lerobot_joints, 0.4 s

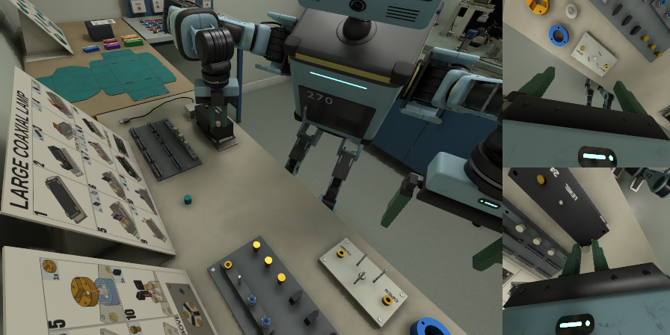R joints 144 54 -99 119 -74 92 25, 442 -242 941, -1 0 -100, -63 77 0, 21. L joints 144 32 -92 64 102 -107 33, 617 273 1049, 0 0 -100, 0 -100 0, 110. Torso joints 323. Base. Camera 912 133 1349, -63 -34 -70, -52 85 6
{"right_j1.pos": 144.1, "right_j2.pos": 54.1, "right_j3.pos": -98.5, "right_j4.pos": 118.8, "right_j5.pos": -74.4, "right_j6.pos": 92.2, "right_j7.pos": 24.8, "right_grip.pos": 19, "left_j1.pos": 144.2, "left_j2.pos": 32.4, "left_j3.pos": -92.1, "left_j4.pos": 63.5, "left_j5.pos": 102.1, "left_j6.pos": -106.6, "left_j7.pos": 32.6, "left_grip.pos": 100, "t1.pos": 322.8, "forward.pos": 0.0, "left.pos": 0.0, "turn_left.pos": 0.0}

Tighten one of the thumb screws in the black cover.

{"right_j1.pos": 140.7, "right_j2.pos": 54.5, "right_j3.pos": -94.4, "right_j4.pos": 119.0, "right_j5.pos": -75.5, "right_j6.pos": 94.1, "right_j7.pos": -30.3, "right_grip.pos": 19, "left_j1.pos": 144.2, "left_j2.pos": 32.4, "left_j3.pos": -92.1, "left_j4.pos": 63.5, "left_j5.pos": 102.1, "left_j6.pos": -106.6, "left_j7.pos": 32.6, "left_grip.pos": 100, "t1.pos": 322.6, "forward.pos": -0.1, "left.pos": -0.1, "turn_left.pos": 0.0}
